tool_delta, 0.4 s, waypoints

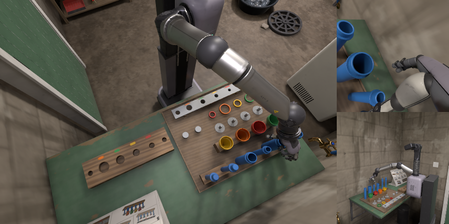R 395 676 115, -11 99 3, 65 10 -75, 81, tips 13 -11 103, 20 89 104, 5 90 105, -8 34 56. Base. Camera 869, -3 93 36, 100 3 0

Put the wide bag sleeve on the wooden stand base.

R548509499489508489500t500500500i500500500r500500501 B500500500
